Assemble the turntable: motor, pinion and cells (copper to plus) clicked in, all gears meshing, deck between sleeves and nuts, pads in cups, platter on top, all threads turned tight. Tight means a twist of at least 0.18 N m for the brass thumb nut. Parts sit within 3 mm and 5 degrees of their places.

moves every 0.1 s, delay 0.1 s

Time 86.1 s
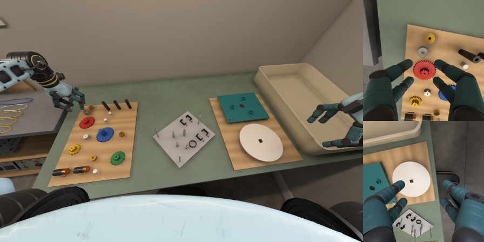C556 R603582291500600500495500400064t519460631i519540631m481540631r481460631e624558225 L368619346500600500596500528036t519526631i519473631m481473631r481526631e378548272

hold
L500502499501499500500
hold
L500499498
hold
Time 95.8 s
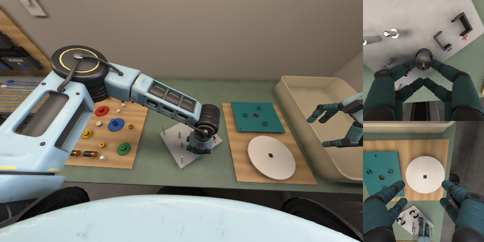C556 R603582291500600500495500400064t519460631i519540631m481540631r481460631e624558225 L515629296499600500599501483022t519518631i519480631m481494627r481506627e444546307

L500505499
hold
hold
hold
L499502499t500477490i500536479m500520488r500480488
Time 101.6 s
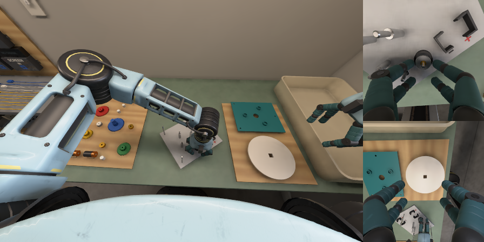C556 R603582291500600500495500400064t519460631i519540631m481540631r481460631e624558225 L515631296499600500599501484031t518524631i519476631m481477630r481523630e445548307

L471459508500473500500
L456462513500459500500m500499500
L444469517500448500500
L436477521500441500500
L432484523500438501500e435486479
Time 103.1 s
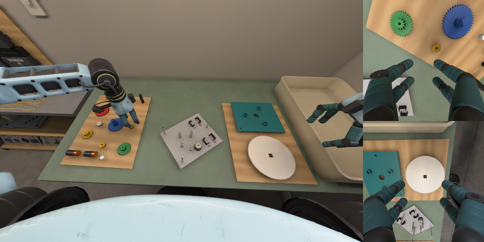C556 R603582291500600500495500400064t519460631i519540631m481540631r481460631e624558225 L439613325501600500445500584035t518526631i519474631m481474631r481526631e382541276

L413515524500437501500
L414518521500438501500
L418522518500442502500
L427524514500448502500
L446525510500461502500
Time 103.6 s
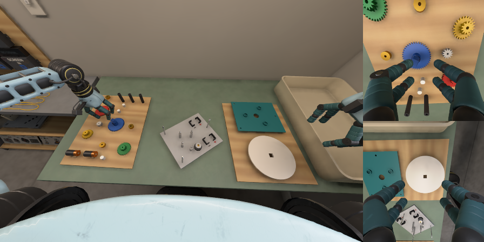C556 R603582291500600500495500400064t519460631i519540631m481540631r481460631e624558225 L404619335501600500400501507035t518526631i519474631m481474631r481526631e375547266

L465522506501474502500
L482515502
L492507500
hold
hold
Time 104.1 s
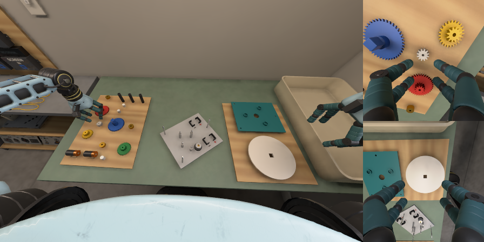C556 R603582291500600500495500400064t519460631i519540631m481540631r481460631e624558225 L389627338500600500405500470035t518526631i519474631m481474631r481526631e375550266

L500500499500500500500
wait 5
L501499499
hold
hold
hold
L502504497
L503509496500501500500
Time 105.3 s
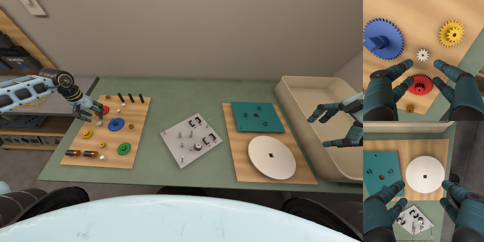C556 R603582291500600500495500400064t519460631i519540631m481540631r481460631e624558225 L389627338499600500405499469035t518526631i519474631m481474631r481526631e375550266

L503515496
L501518497t500499500i500501500m500501500r500499500e500508503
L500517498t500495499i500507499m500506499r500494499
L500514498t500495500i500505500m500504500r500496500
L500508499t500495500i500505500m500504500r500496500
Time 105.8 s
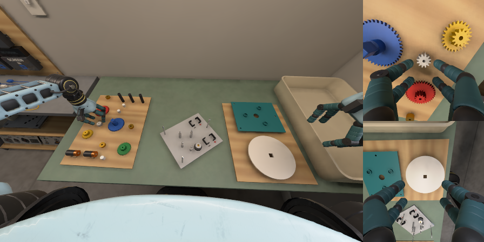C556 R603582291500600500495500400064t519460631i519540631m481540631r481460631e624558225 L389633337499600500405499470032t518524631i519476631m481476631r481524631e376552267

Lt500495500i500504500m500504500r500496500
Lt500495500i500505500
Lt501500500i500500499m500504501r500496501
Lt500501500i500500499m500504501r500496501
Lm500504500r500496500
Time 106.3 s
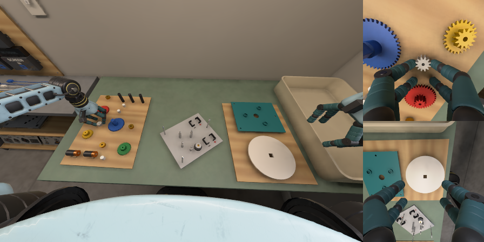C556 R603582291500600500495500400064t519460631i519540631m481540631r481460631e624558225 L390636337499600500405499470023t519519632i519480631m481482631r481518631e376553267

Lm500505500r500495500
Li500499501m500506500r500494500
hold
Lm500505500r500495500
Lm500505500r500495500
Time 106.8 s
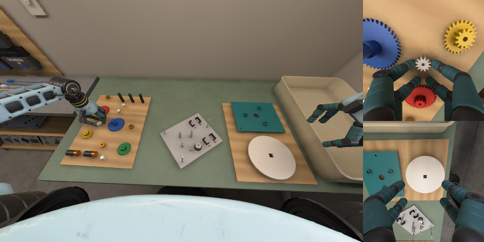C556 R603582291500600500495500400064t519460631i519540631m481540631r481460631e624558225 L390636337499600500405499470026t518520631i519478631m481488631r481511631e376553267

Lm500505500r500495500
Lt500497499i500504499m500503499r500497499
Lt500491497i500513496m500510495r500491495
Lt500495500i500506500m500503500r500497500
Lt500497499i500507498m500507497r500493497
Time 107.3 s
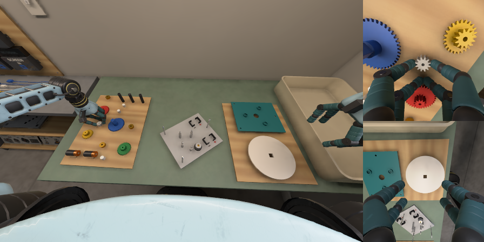C556 R603582291500600500495500400064t519460631i519540631m481540631r481460631e624558225 L390636337499600500405499470022t518518631i519480631m481494631r481506631e376553267

Lt500492497i500514495m500513494r500487494
L500498499t500487494i500521491m500519489r500480489
L501488499t500488495i500520492
L505476498500502500500t500488496m500519490
L519465495500507500500
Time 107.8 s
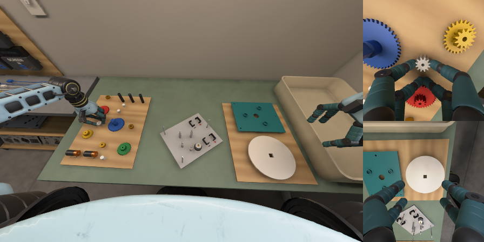C556 R603582291500600500495500400064t519460631i519540631m481540631r481460631e624558225 L390635337499600500405499470020t518517630i519481631m481495631r481505631e376552267

L536460491500512500500
L554461487500518500500
L567466484500523500500
L575472482499526500500
L578478480499527500500e511488522
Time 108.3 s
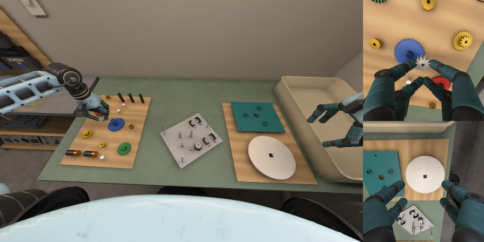C556 R603582291500600500495500400064t519460631i519540631m481540631r481460631e624558225 L406619334499600501401499489020t518517630i519481631m481495631r481505631e375550265

L580483479499528499500e516486529
L581487479499528499500e521483534
L582490478499529499500
L582492477499529499500
L582494477499529499500
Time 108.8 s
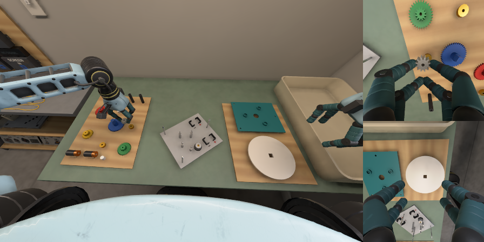C556 R603582291500600500495500400064t519460631i519540631m481540631r481460631e624558225 L440612326498600501404498530020t518517630i519481631m481495631r481505631e382544277

L582497476499528499500
L582499476499528499500e556490544
L582501475499529498500e561492540
L581504475500529498500
L581506475500529498500
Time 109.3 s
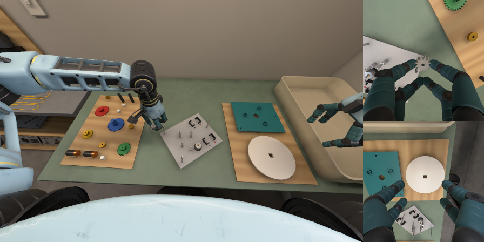C556 R603582291500600500495500400064t519460631i519540631m481540631r481460631e624558225 L474610316498600500425498566020t518517630i519481631m481495631r481505631e403539296

L580510475500528499500
L578513475499528499500
L572519476499526498500
L563523478499523498500
L546525483500517498500
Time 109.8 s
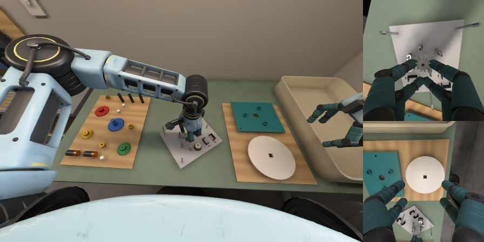C556 R603582291500600500495500400064t519460631i519540631m481540631r481460631e624558225 L508615306498600500458499591020t518517630i519481631m481495631r481505631e434542306

L529524489500511498500
L513517494
hold
hold
hold
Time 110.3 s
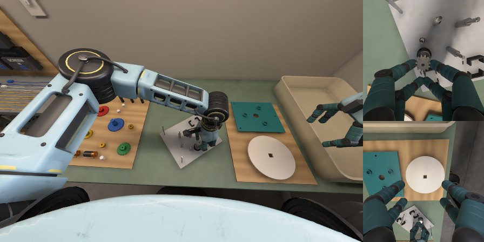C556 R603582291500600500495500400064t519460631i519540631m481540631r481460631e624558225 L520624302499600500474500596020t518517630i519481631m481495631r481505631e447548307

hold
L499502500
L499505501
L498507501
L499507500
L499505499
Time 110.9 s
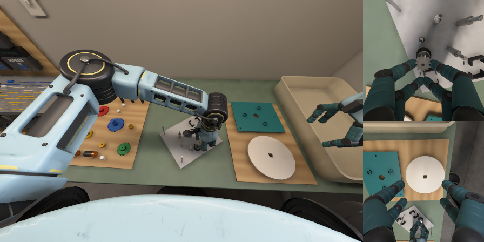C556 R603582291500600500495500400064t519460631i519540631m481540631r481460631e624558225 L520625302500600500474500596020t518517630i519481631m481495631r481505631e447548307

hold
L499501499
hold
hold
hold
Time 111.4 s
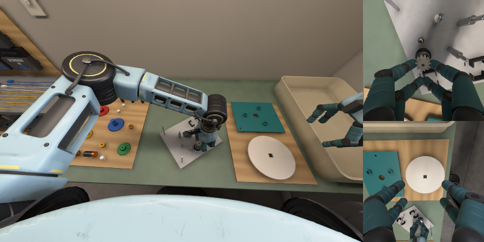C556 R603582291500600500495500400064t519460631i519540631m481540631r481460631e624558225 L520626302500600500474500596020t518517630i519481631m481495631r481505631e447549307

L499499500
hold
hold
L499500499
L499500498
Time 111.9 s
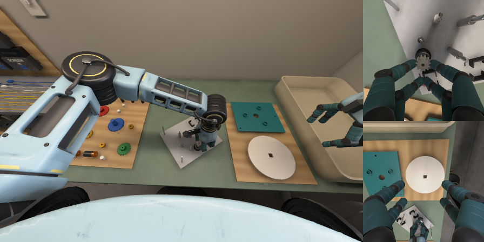C556 R603582291500600500495500400064t519460631i519540631m481540631r481460631e624558225 L520626303500600500474500596020t518517630i519481631m481495631r481505631e447549307

hold
L500499498
L500499499
hold
L500499500
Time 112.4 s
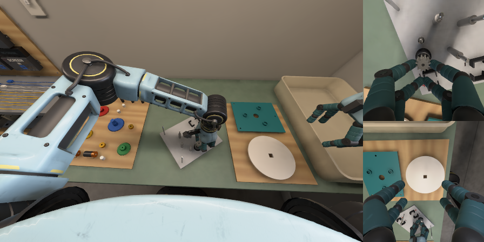C556 R603582291500600500495500400064t519460631i519540631m481540631r481460631e624558225 L520627302500600500474500596020t518517631i519481631m481495631r481505631e447549307

L499499500
hold
L499500499
hold
hold
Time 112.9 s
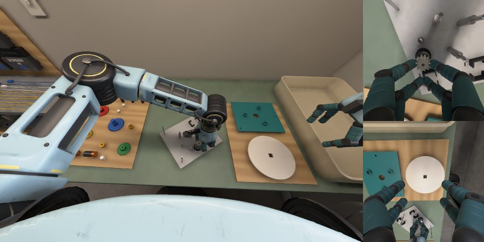C556 R603582291500600500495500400064t519460631i519540631m481540631r481460631e624558225 L520627302500600500474500596020t518517631i519481631m481495631r481505631e447549307

hold
L499499499
L498499499
hold
hold
hold
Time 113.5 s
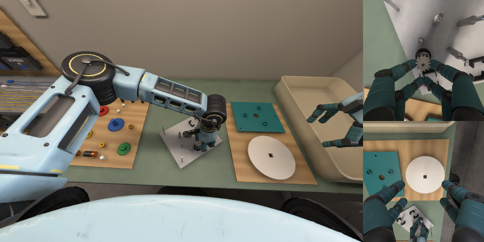C556 R603582291500600500495500400064t519460631i519540631m481540631r481460631e624558225 L520626302500600500474500596020t518517631i519481631m481495631r481505631e447549307

L499502499t500479490i500534481m500531478r500469478
L499504499t500467480i500548463m500543458r500457458
L499506499t500464476i500551455m500546450r500454450
L499506500i500551454m500546449r500454449
L499506499
L499505499t500466478
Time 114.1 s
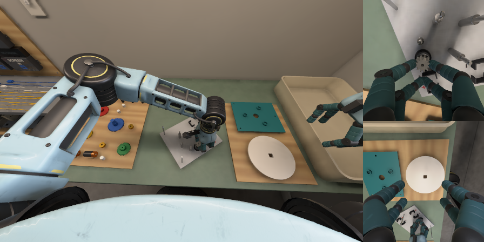C556 R603582291500600500495500400064t519460631i519540631m481540631r481460631e624558225 L520629302500600500474500596017t518515629i519482631m481496630r481504630e447550307

L499505499
L499507499
hold
hold
hold
L499507499
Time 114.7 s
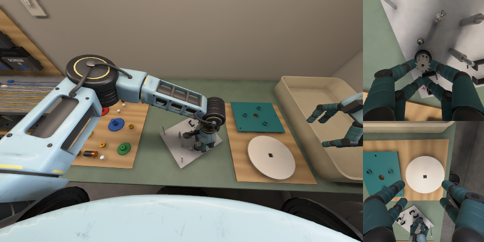C556 R603582292500600500495500400064t519460631i519540631m481540631r481460631e624558226 L520630303499600500474500596017t518515629i519482630m481496630r481504630e448551307

hold
L499508499t500465476i500550456
L499509499
hold
L499508499
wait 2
L499502499
L499497499
